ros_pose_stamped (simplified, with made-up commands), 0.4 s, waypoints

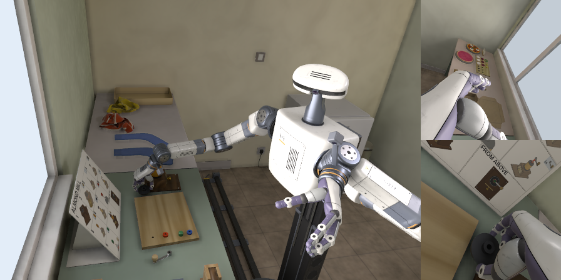R 576 -459 40, -10 -9 -99, 98 -19 -9, 35, tips 15 12 124, 15 79 125, 6 44 67, -9 40 60, -21 40 55. L 452 436 572, 92 -6 -39, -3 -100 7, 96, tips 15 12 123, 21 -106 124, 4 -106 125, -13 -107 122, -28 -104 102. Base. Camera 858 826 1040, -38 -79 -48, -92 40 8
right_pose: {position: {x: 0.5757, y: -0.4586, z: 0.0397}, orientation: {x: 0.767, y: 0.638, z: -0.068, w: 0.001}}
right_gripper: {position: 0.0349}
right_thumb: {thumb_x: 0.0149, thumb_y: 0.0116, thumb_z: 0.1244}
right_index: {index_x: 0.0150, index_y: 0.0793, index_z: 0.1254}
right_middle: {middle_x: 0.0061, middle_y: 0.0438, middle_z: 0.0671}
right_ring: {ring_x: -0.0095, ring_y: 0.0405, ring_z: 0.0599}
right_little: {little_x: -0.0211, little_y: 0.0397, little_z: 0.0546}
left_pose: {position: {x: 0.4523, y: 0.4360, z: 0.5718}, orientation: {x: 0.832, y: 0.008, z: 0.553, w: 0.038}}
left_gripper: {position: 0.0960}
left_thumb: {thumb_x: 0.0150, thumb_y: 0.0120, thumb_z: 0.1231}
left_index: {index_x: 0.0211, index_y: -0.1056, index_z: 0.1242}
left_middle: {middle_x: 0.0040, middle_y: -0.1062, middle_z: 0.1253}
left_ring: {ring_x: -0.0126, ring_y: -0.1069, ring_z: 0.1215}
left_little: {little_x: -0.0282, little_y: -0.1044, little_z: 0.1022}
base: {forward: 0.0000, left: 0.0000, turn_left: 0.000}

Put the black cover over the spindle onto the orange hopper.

right_pose: {position: {x: 0.5757, y: -0.4586, z: 0.0566}, orientation: {x: 0.767, y: 0.638, z: -0.069, w: 0.000}}
right_gripper: {position: 0.0205}
right_thumb: {thumb_x: 0.0152, thumb_y: 0.0241, thumb_z: 0.1235}
right_index: {index_x: 0.0157, index_y: 0.0682, index_z: 0.1241}
right_middle: {middle_x: 0.0061, middle_y: 0.0438, middle_z: 0.0635}
right_ring: {ring_x: -0.0105, ring_y: 0.0415, ring_z: 0.0563}
right_little: {little_x: -0.0211, little_y: 0.0410, little_z: 0.0521}
left_pose: {position: {x: 0.4521, y: 0.4362, z: 0.5717}, orientation: {x: 0.832, y: 0.008, z: 0.553, w: 0.038}}
base: {forward: -0.0001, left: -0.0001, turn_left: 0.000}
